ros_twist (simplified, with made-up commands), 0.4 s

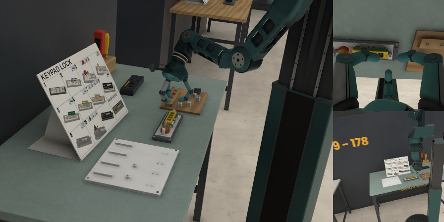R 112 -428 80, 1 0 -100, -100 -3 -1, 44, tips 0 -30 137, 27 15 136, -26 15 137. Base. Camera 1376 580 744, -71 -58 -40, -66 75 9

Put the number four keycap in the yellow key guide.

twist: {linear: {x: -0.002, y: -0.001, z: 0.001}, angular: {x: 0.00, y: 0.00, z: 0.00}}
gripper: {position: 0.045}
thumb: {thumb_x: 0.000, thumb_y: 0.000, thumb_z: 0.000}
index: {index_x: 0.000, index_y: 0.000, index_z: 0.000}
middle: {middle_x: 0.000, middle_y: 0.000, middle_z: 0.000}
cmd_vel: {linear: {x: -0.086, y: -0.001}, angular: {z: 0.023}}
